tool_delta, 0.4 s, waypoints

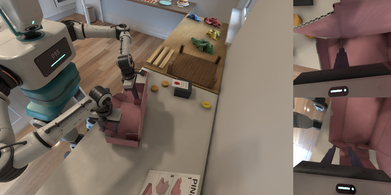R -136 638 310, 0 100 0, 99 0 -12, 52. L -14 658 549, 25 97 -3, -10 -1 -99, 0. Base. Camera 740, 6 77 64, 100 -8 0

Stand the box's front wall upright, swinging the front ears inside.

R503539504500500500499 L498499508501499500500 B500500500
